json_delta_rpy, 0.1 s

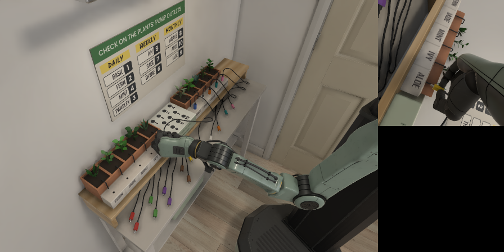R 461 -529 180, -19 -95 -26, 98 -21 6, 0, tips 23 42 129, 24 67 131, 8 53 78, -13 50 69. Base. Camera 733 48 884, -39 -57 -72, -83 56 0

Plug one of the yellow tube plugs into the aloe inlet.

{"arm": {"position": {"x": 1.8, "y": -3.0, "z": -0.7}, "rotation": {"roll": -1.2, "pitch": 0.4, "yaw": -0.1}}}
